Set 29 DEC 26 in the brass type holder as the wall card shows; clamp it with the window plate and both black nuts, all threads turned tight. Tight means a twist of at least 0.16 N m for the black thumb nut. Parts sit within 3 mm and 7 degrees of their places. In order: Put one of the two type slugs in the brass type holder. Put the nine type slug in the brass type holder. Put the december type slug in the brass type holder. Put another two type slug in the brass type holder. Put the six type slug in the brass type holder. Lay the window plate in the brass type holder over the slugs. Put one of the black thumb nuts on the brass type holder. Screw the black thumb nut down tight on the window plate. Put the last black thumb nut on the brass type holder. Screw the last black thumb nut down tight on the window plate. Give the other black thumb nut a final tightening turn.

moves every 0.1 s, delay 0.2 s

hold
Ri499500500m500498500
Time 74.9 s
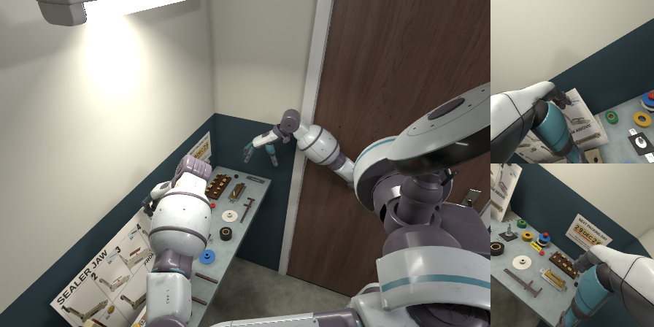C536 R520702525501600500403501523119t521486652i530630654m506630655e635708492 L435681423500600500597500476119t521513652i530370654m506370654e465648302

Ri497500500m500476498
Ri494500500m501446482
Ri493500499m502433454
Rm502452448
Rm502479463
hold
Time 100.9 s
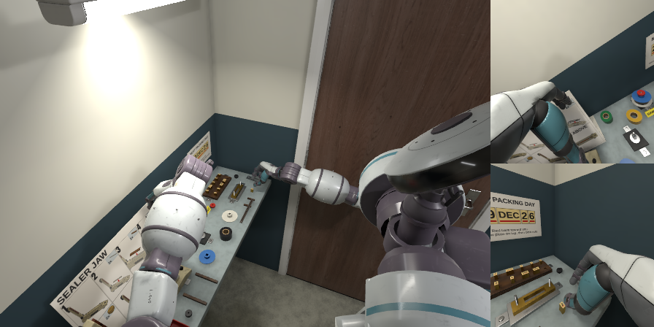C536 R514740533450586509479478595010t522537653i523580655m509554592e655714460 L437681425500600500594501467119t521513652i530370654m506370654e455648301

R498505501501488485500e481508501
R498505499501486486500e481507501
R497503498501485487500e480507501
R497501498501484488500e480506502
R497501496501483488500e480506502
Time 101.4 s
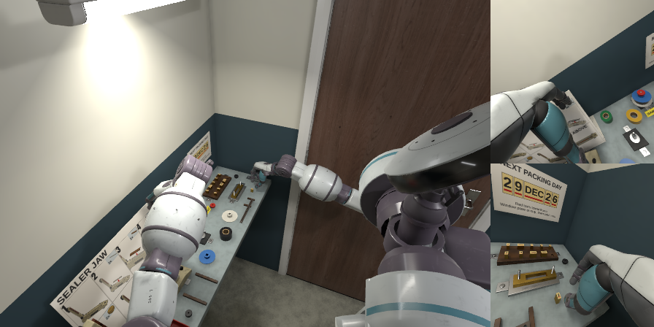C536 R514744534473596503453484587010t522537653i523580655m509554592e645718460 L437681425500600500594500467119t521513652i530370654m506370654e455648301

R496500495501483490500e481505502
R495499495501483492500e481504501
R495498495501483493500e482504501
R495497495501484494500e483503502
R496498495500485495500e485503502
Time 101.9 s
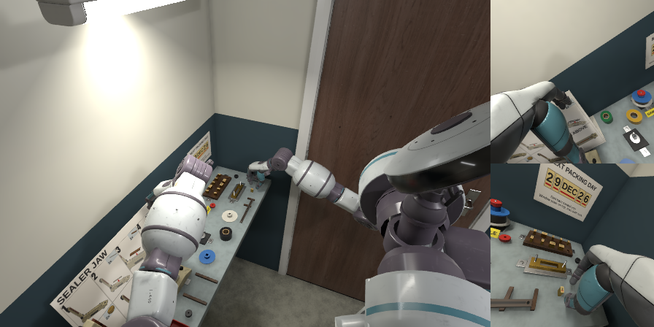C536 R513744531491600500426494567010t522537653i523580655m509554592e635721461 L437681425500600500594501467119t521513652i530370654m506370654e455648301

R496496496501487496500e487502502
R496496497501489497500e489501501
R497498497500490498500e491501501
R497497497500492499500e493501500
R499500498500495499500
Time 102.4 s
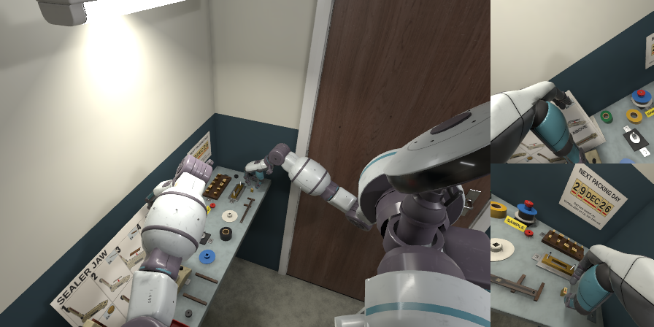C536 R511742529499600500412499547010t522537653i523580655m509554592e627723461 L437681425500600500594501467119t521513652i530370654m506370654e455648301

hold
hold
R500500500
hold
hold
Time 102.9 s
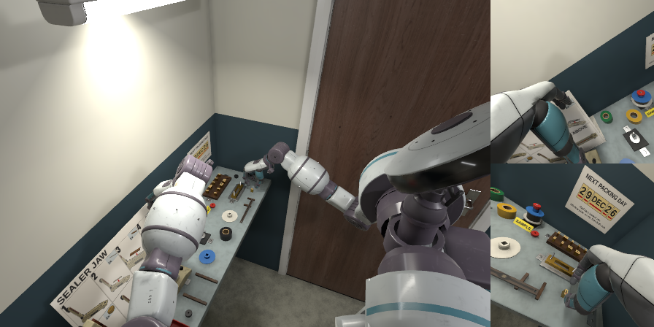C536 R511742528500600500409500541010t522537653i523580655m509554592e625723462 L437681425500600500594500467119t521513652i530370654m506370654e455648301

hold
hold
R500500499
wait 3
R500507500500502500500
R500513499501503500500
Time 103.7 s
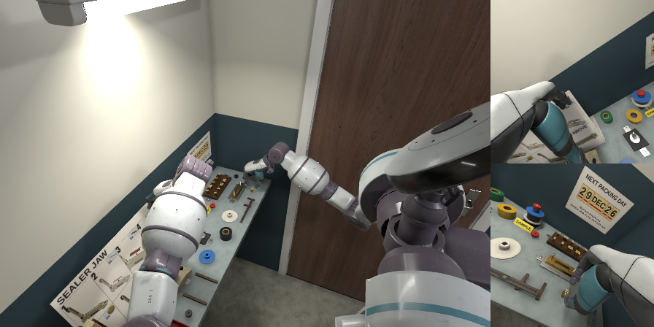C536 R511742528500600500409500541010t522537653i523580655m509554592e625723462 L437681425500600500594500467119t521513652i530370654m506370654e455648301

R500516499
R500513499500501500500
R500508500
R500505500
hold
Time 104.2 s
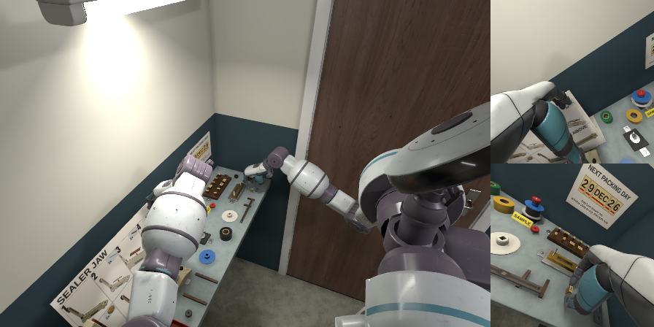C536 R511748528500600501410499544010t522537653i523580655m509554592e626725459 L437681425500600500594501467119t521513652i530370654m506370654e455648301

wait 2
Ri500498500
Rt500503501i501495500
hold
Rt500504500i501495500
Rt499506500i500495500
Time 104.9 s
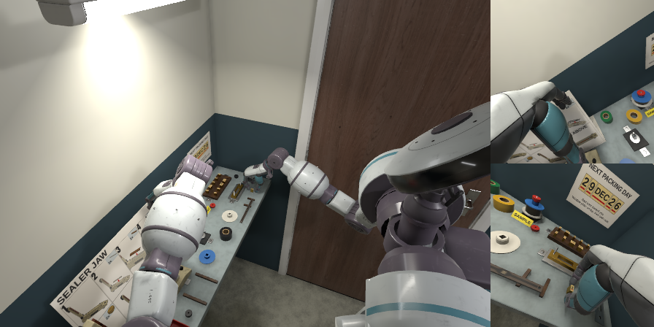C536 R511749528500600501410499544009t522537653i524578655m509554592e626725459 L437681425500600500594500467119t521513652i530370654m506370654e455648301

Ri500495500
Rt500501500i500498500
Rt501505498i501494498
Rt502510496i502489496m500500496
Rt501514495i502486495
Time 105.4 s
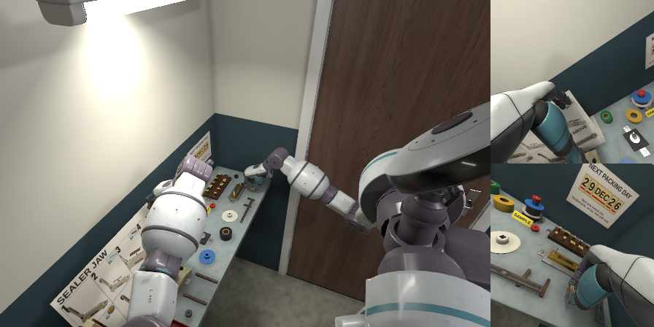C536 R511749528500600501410499544002t521542654i524573656m509554592e626725459 L437681425500600500594501467119t521513652i530370654m506370654e455648301

R500498500m500500496
R500490500t501514496m500500496e497500501
R500480500t502514496m500500496
R499475499m500500496
R496474499m500500496
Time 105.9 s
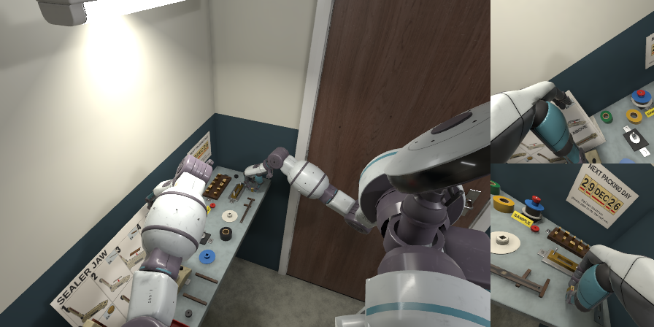C536 R511747528500600501410499544000t521543653i524571655m509555587e625725459 L437681425500600500594500467119t521513652i530370654m506370654e455648301

R484478495500501500500
R469482491501501501500m500500496
R457492486501501501500
R454501485501501501500
R466511489m500501498
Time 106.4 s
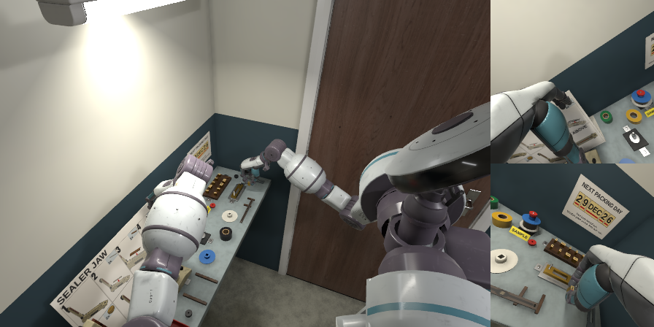C536 R504735526499600501411498545000t521543653i524571655m509555581e619723463 L437681425500600500594501467119t521513652i530370654m506370654e455648301

R482517494
R495514498
R500506500
hold
hold
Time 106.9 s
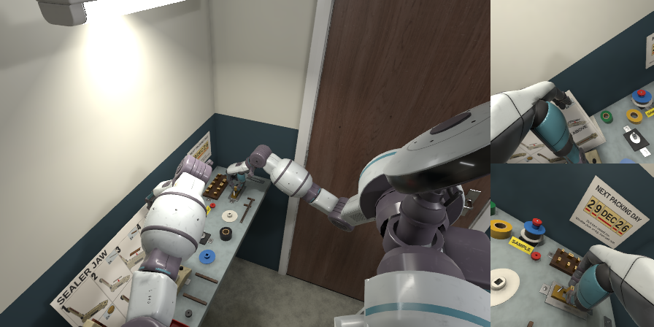C536 R489740521498600502411498546000t521543653i524571655m509556578e609725461 L437681425500600500594500467119t521513652i530370654m506370654e455648301

hold
hold
R500500500500501500500
R500501500500503500500
R499501500500504500500
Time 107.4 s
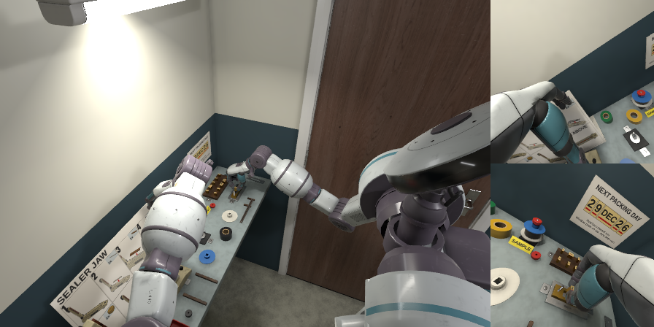C536 R489740521498600502411497546000t521543653i524571655m509556578e609725461 L437681425500600500594500467119t521513652i530370654m506370654e455648301

R499503500501503500500
R499504500
R500506499
R500505499
R500506500
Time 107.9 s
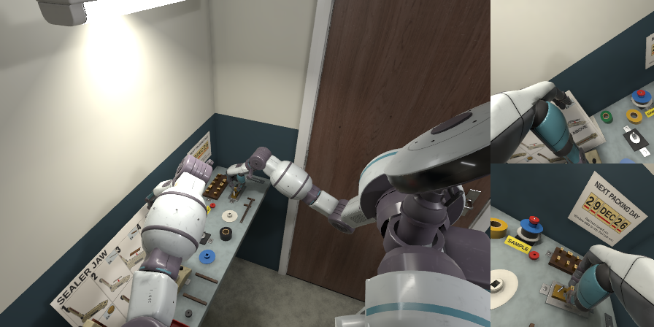C536 R489741521498600503413497550000t521543653i524571655m509556578e608726460 L437681425500600500594501467119t521513652i530370654m506370654e455648301

R500505500
R500505499
R500504499
R499504500
R499503500
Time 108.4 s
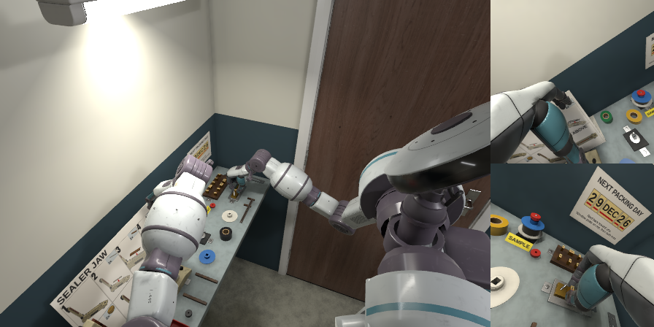C536 R489745521498600503413497550000t521543653i524571655m509556578e609727459 L437681425500600500594500467119t521513652i530370654m506370654e455648301

R500502499
hold
hold
hold
Rt502507498i501493498
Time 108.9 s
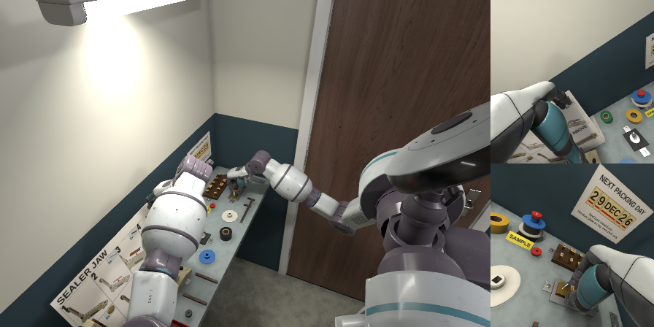C536 R489746521498600503413497550000t521543653i524571655m509556578e609727458 L437681425500600500594501467119t521513652i530370654m506370654e455648301

Rt500501500i500499500
Rt500499500i500501500
hold
Rt500499500i500501500
Rt500499500
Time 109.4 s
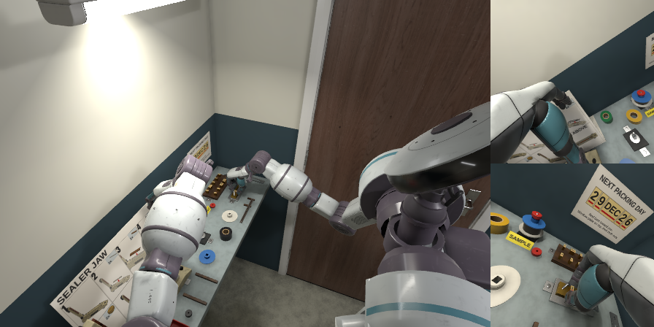C536 R489746521498600503413497550003t521541653i524573655m509556578e609727458 L437681425500600500594500467119t521513652i530370654m506370654e455648301

Rt500495500i499505500m500500501
Rt500494500i499507499m500500502
Ri499505500m500499509
Rt501499500m500499506
R500495500m500499509
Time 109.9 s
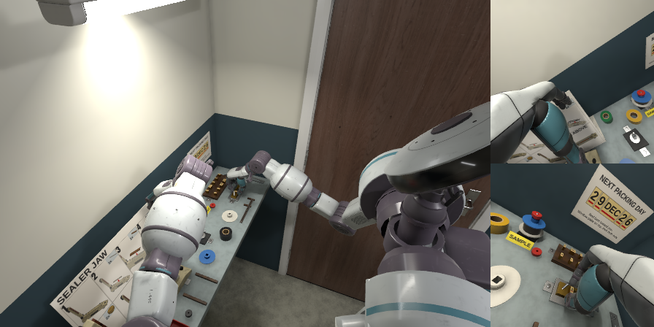C536 R489746521498600503413497550011t521536653i523579655m509556580e609727458 L437681425500600500594500467119t521513652i530370654m506370654e455648301

R500486500m499500507e495499502
R497478501
R493475502
R483478505499500499500m500500502
R468487509498498499500
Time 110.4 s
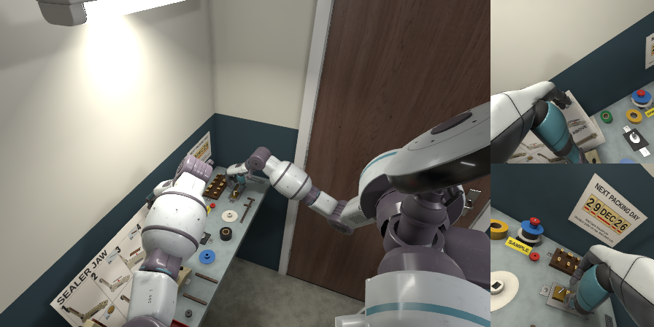C536 R488741521498600503413497550011t521536653i523580655m508554591e607726459 L437681425500600500594500467119t521513652i530370654m506370654e455648301

R457497511498497499500
R455504511499497499500
R464510508
R480515504
R494515501500500501500
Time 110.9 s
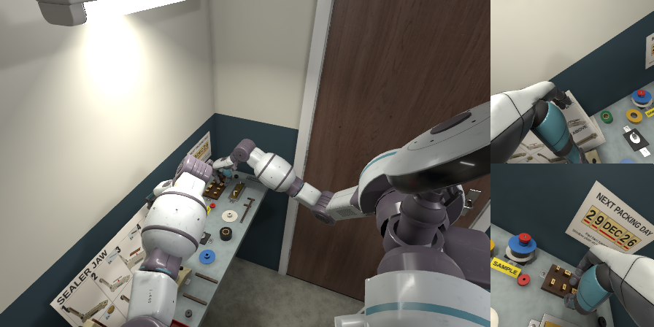C536 R469736526500600501411500546011t521536653i523580655m508554593e590720466 L437682425500600500594500467119t521513652i530370654m506370654e455648301

R500509501
hold
hold
hold
hold
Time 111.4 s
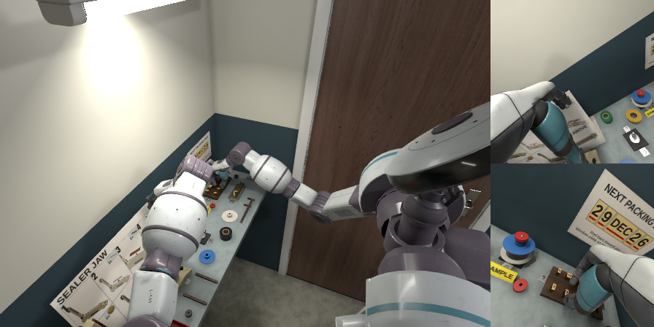C536 R466741526499600500411499546011t521536653i523580655m508554593e586719465 L437681425500600501594501467119t521513652i530370654m506370654e455648301

hold
R501506500
R501512499
R500514499
R499511500
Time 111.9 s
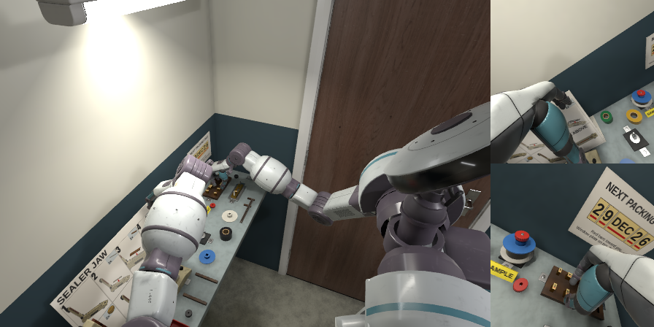C536 R467742526499600501411499546011t521536653i523580655m508554593e586720465 L437681425500600501594501467119t521513652i530370654m506370654e455648301

R500508500
R500505500
hold
hold
hold
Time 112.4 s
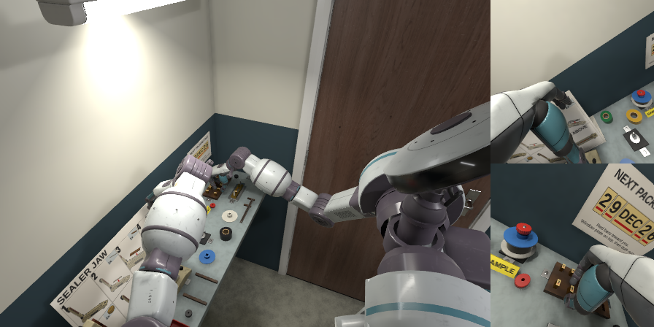C536 R466747526499600501411499546010t521536653i523579655m508554593e587721464 L437681425500600500594501467119t521513652i530370654m506370654e455648301

Rt500503500i501495500
Rt500504500i501494500
Rt500504500i501493499
Rt500504500i501493499
Rt500504500i501494500
Rt500499500i499500500
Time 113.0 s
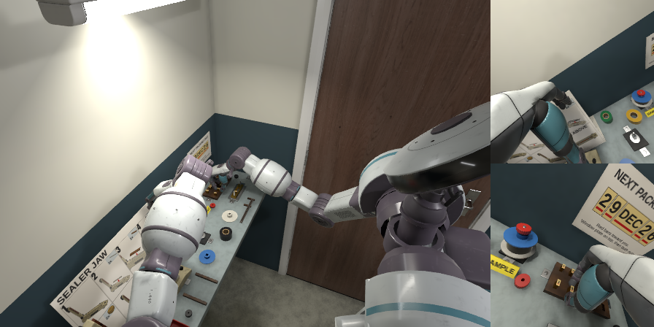C536 R466747526499600501411499546004t522540653i524573655m508554593e587721464 L437681425500600500594500467119t521513652i530370654m506370654e455648301

Rt500505498i500496498m500500498
Rt501510497i502491496m500499496
Rt501514496i502487495
Rm500500496
R500495500m500500496
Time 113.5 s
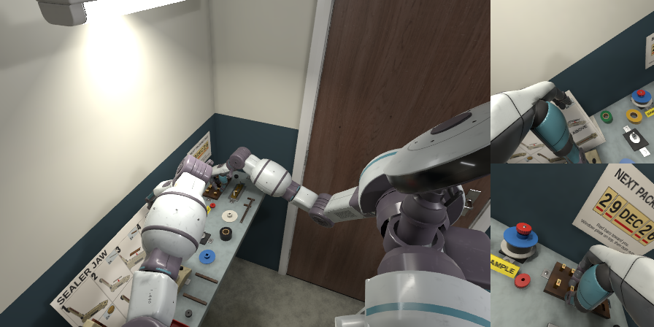C536 R466747526499600501411499546001t522541653i525571654m508554590e587721464 L437681425500600500594500467119t521513652i530370654m506370654e455648301

R500486500m500500496
R501477500m500500496
R504474499m500500496
R515478498
R531485497m500500496e524504500
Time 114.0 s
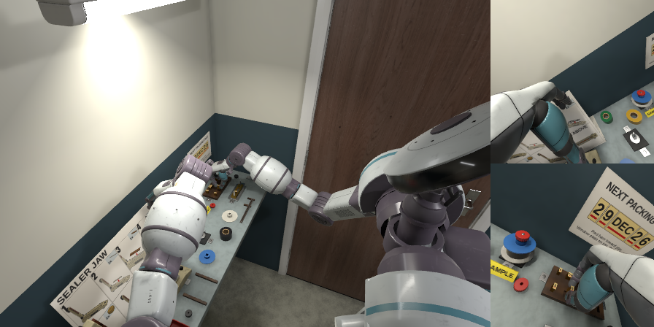C536 R467740526499600501411499546000t521542653i524571654m508554584e587720465 L437681425500600501594501467119t521513652i530370654m506370654e455648301

R544493495500500500500e537509495
R549499493500499501500
R541507495t502512496m500501498
R524516497500500500500
R509517499
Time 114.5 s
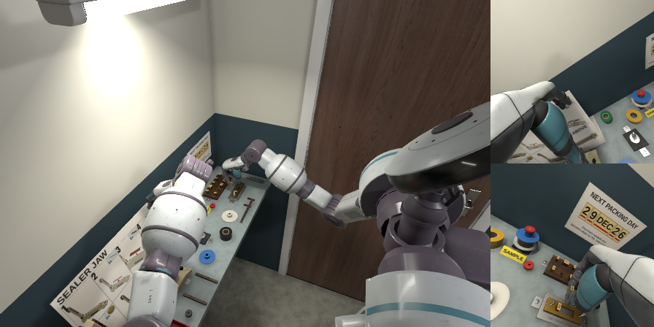C536 R486735524498600502411497546000t521542653i524571654m509554580e601722464 L437681425500600501594500467119t521513652i530370654m506370654e455648301

R502511500
R500504500
hold
hold
hold
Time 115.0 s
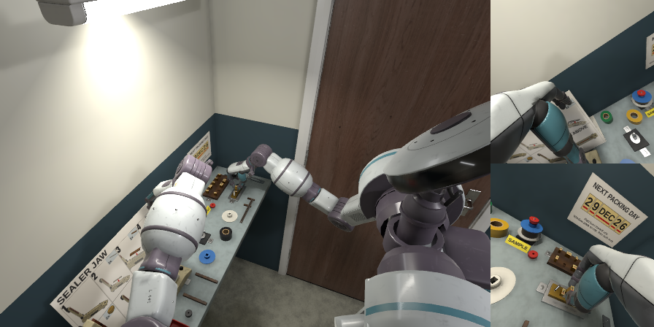C536 R490740523498600502411497546001t521542652i524571654m509555579e608725461 L436681425500600500594500467119t521513652i530370654m506370654e455648301

hold
R500501500500501500500
R500501500501502500500
R500502500501502501500
R500503499501501501500
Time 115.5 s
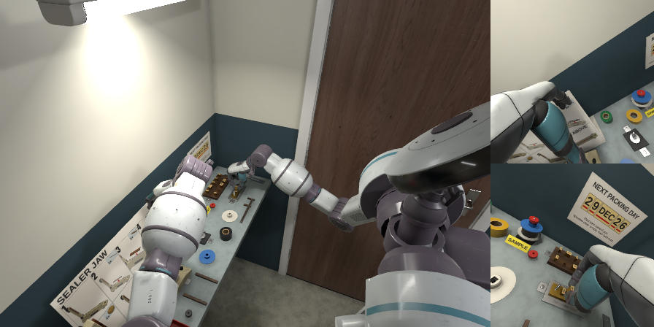C536 R490741523498600502412498547001t521542652i524571654m509555579e608725461 L437681425500600500594500467119t521513652i530370654m506370654e455648301

R500505499
R500505499
R500505500
R500505500
R500505500
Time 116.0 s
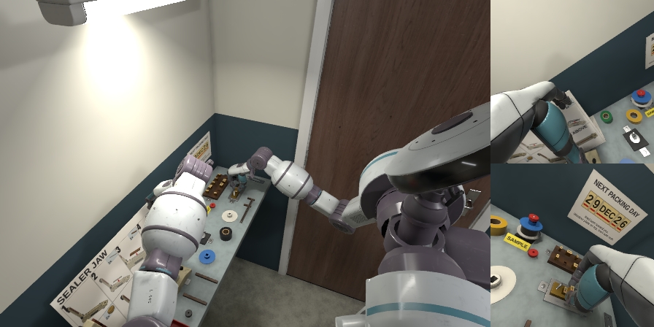C536 R490742523497600503412496548001t521542652i524571654m509555579e609726460 L437681425500600500594500467119t521513652i530370654m506370654e455648301

R500505500
R500505500
R500505499
R500504499
hold
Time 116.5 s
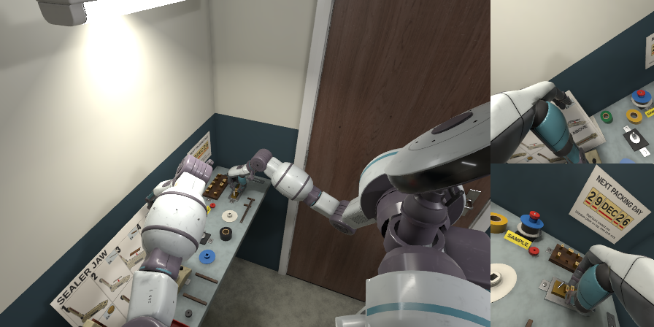C536 R490745523497600503412496548000t521542652i524571654m509555579e609726459 L437681425500600500594500467119t521513652i530370654m506370654e455648301

hold
hold
Rt501506499i501494498
Rt500499500i500499500
Ri500501500
Rt500499500
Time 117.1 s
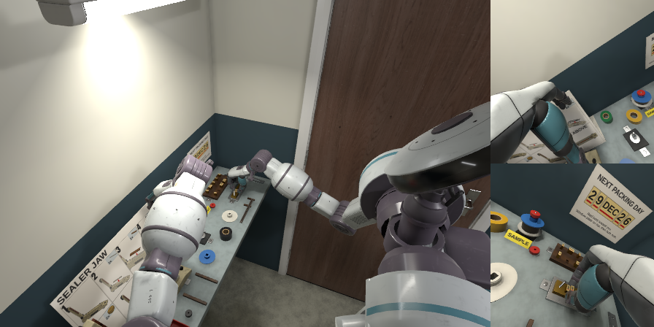C536 R490746523497600503412496548001t521542652i524572654m509555579e609727458 L437681425500600500594500467119t521513652i530370654m506370654e455648301

Ri500501500
Rt500499500
Rt500496500i499503500
Rt500497500
Rm500500501
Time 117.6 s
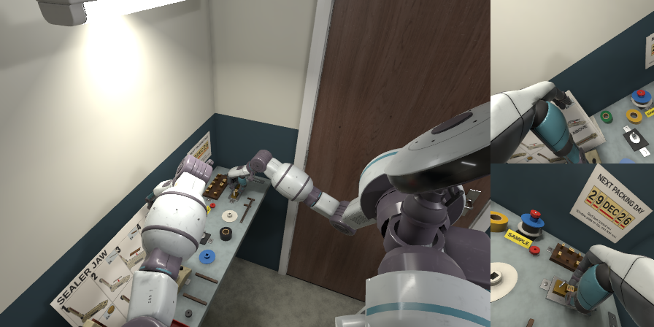C536 R490746523497600503412496548004t521540653i524574655m509555579e609727458 L437681425500600500594500467119t521513652i530370654m506370654e455648301

Ri500503500m500497504
R500494500i500503500m500499509
R500485500m500500506
R498477503t500499501m500500504
R493473508i499501500m500500503
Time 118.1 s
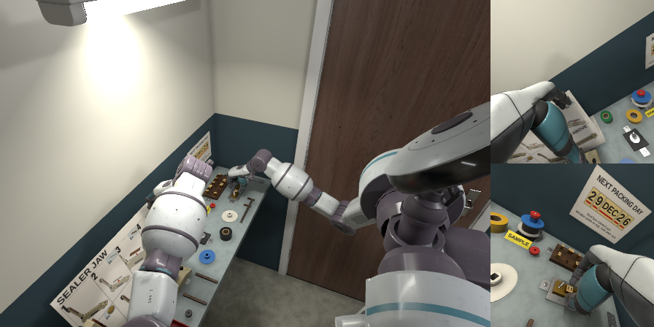C536 R490744522497600503412496548008t521537653i524578655m509553585e609726459 L437681425500600500594500467119t521513652i530370654m506370654e455648301

R485478518499500499500
R475489530499499498500m500500503
R470498538498498498500m500500503
R468503539
R475509531499499500500m500501502
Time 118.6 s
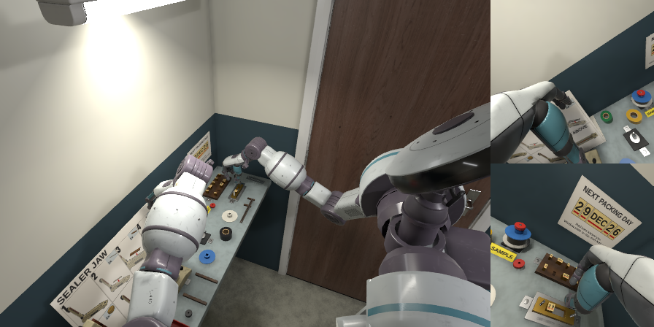C536 R482735532499600502412498547010t521536653i523580655m509553589e601720467 L437681425499600500594501467119t521513652i530370654m506370654e455648301

R486516517m500501502
R495516506501500500500
R499510500
hold
hold
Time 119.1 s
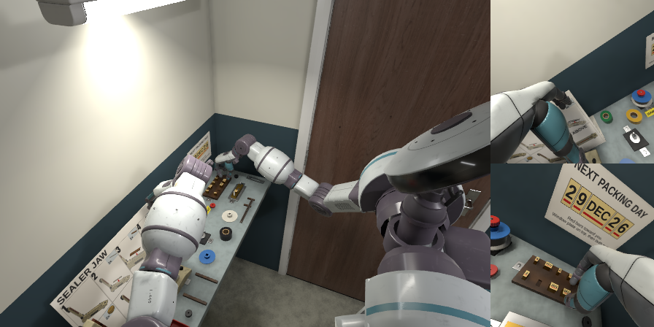C536 R473741543501600500411501546010t521536653i523580655m509554592e588714473 L437681425500600500594500467119t521513652i530370654m506370654e455648301

hold
hold
hold
R500506501
R500511501
R500513500e500506494
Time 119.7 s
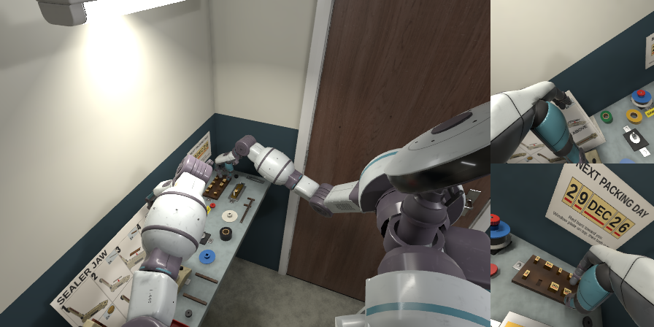C536 R473741543500600501411500546010t521536653i523580655m509554592e588714472 L437681425500600500594500467119t521513652i530370654m506370654e455648301

R500511500e500505494
R500509499
R499503500
hold
hold
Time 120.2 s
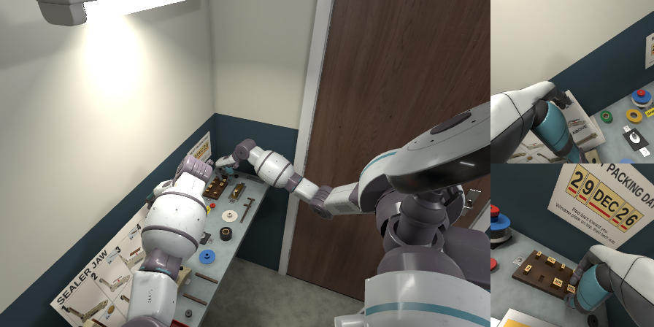C536 R473746543500600501411500546010t521536653i523580655m509554593e588716470 L437681425500600500594501467119t521513652i530370654m506370654e455648301

R500500500
hold
Rt501503500i500499500
Rt501506500i501495500
hold
Rt500505500i500495500
Rt500505500i500495500
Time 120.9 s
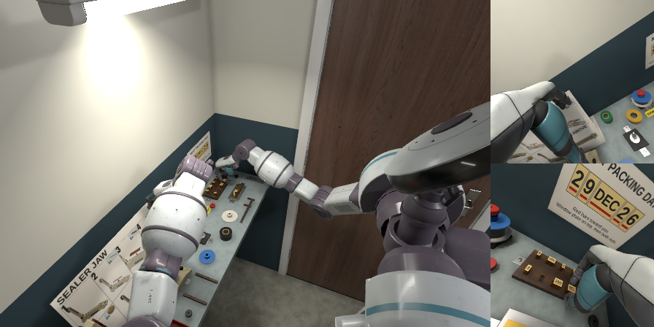C536 R473747543500600501411500546007t521539653i523579655m509554593e588716470 L437681425500600500594500467119t521513652i530370654m506370654e455648301

Rt500500499
Rt500503499i500498499
Rt500509497i501493497m500500498
Rt501515496i502489496m500499496
Rt501515496i502487496
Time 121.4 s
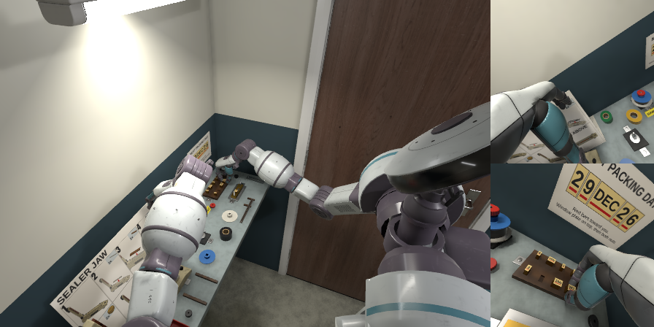C536 R473747543500600501411500546002t521542653i524573655m509554593e588716470 L437681425500600500594501467119t521513652i530370654m506370654e455648301

R500498500t502514496m500500496
R500490500m500500496
R500481500m500500496
R502475498m500500496
R506475494
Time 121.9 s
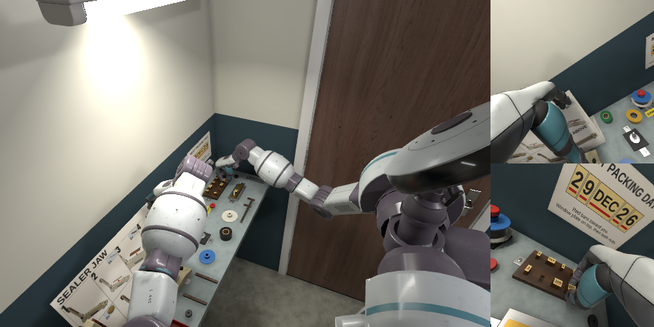C536 R473746543500600501411500546000t521544653i524573655m509554588e588716471 L437681425500600500594500467119t521513652i530370654m506370654e455648301

R518481484500500501500m500500496
R530489473501500502500
R538498467
R537503468500499501500m500501498
R525512478
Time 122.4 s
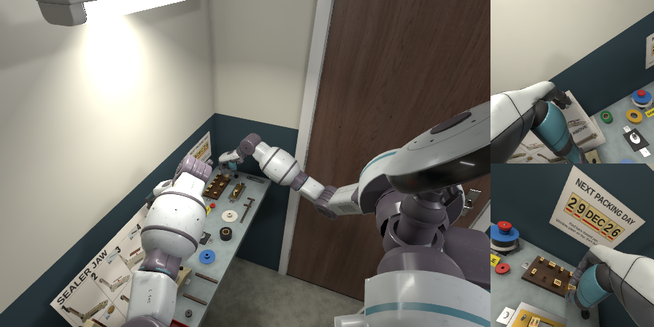C536 R480735537498600502411498546000t521544653i524573655m509554581e596718470 L436682425500600500594500467119t521513652i530370654m506370654e455648301

R513519489
R504516496m500501499
hold
hold
R500500500
